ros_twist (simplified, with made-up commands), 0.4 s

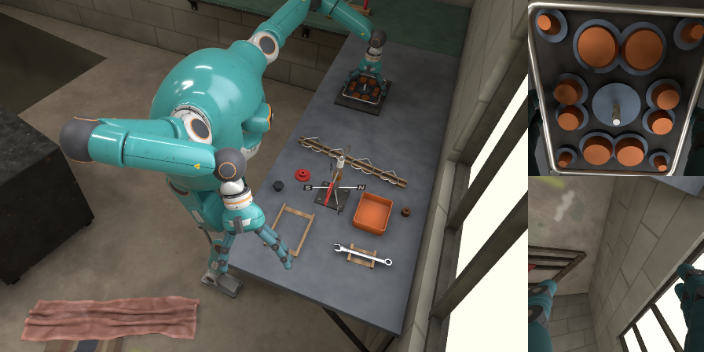R 367 -495 273, 41 -33 -85, 89 34 30, 126, tips 0 -75 146, 12 74 147, -12 74 147. L 390 578 27, 0 1 -100, 100 0 0, 126, tips 0 84 140, 12 -83 141, -12 -83 141. Base. Camera 548 -902 1075, -25 61 -75, 92 40 2

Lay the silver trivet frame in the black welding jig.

right_twist: {linear: {x: 0.000, y: 0.000, z: 0.000}, angular: {x: 0.00, y: 0.00, z: 0.00}}
right_gripper: {position: 0.126}
right_thumb: {thumb_x: 0.000, thumb_y: 0.000, thumb_z: 0.000}
right_index: {index_x: 0.000, index_y: 0.000, index_z: 0.000}
right_middle: {middle_x: 0.000, middle_y: 0.000, middle_z: 0.000}
left_twist: {linear: {x: 0.000, y: 0.000, z: -0.018}, angular: {x: 0.00, y: 0.00, z: 0.00}}
left_gripper: {position: 0.126}
left_thumb: {thumb_x: 0.000, thumb_y: 0.002, thumb_z: -0.002}
left_index: {index_x: 0.000, index_y: 0.000, index_z: 0.000}
left_middle: {middle_x: 0.000, middle_y: 0.003, middle_z: 0.000}
cmd_vel: {linear: {x: 0.000, y: 0.000}, angular: {z: 0.000}}
